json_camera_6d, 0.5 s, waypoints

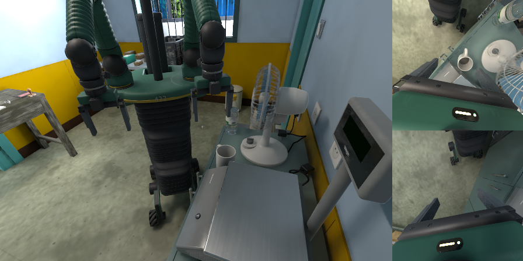R -308 -5 650, 5 82 57, 98 -14 12, 110. L 59 -56 655, 5 82 57, 98 -14 12, 110. Base. Camera 583, -5 -82 -57
{"right": {"position": [-0.308, -0.005, 0.650], "rotation": [-0.182, -0.557, 0.810, 0.982, -0.145, 0.122], "gripper": 0.110}, "left": {"position": [0.059, -0.056, 0.655], "rotation": [-0.182, -0.559, 0.809, 0.982, -0.144, 0.122], "gripper": 0.110}, "base": [0.000, 0.000, 0.000]}

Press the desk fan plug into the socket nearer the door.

{"right": {"position": [-0.310, -0.005, 0.650], "rotation": [-0.182, -0.557, 0.810, 0.982, -0.146, 0.121], "gripper": 0.110}, "left": {"position": [0.058, -0.056, 0.654], "rotation": [-0.182, -0.557, 0.810, 0.982, -0.146, 0.121], "gripper": 0.110}, "base": [0.000, 0.010, -0.025]}
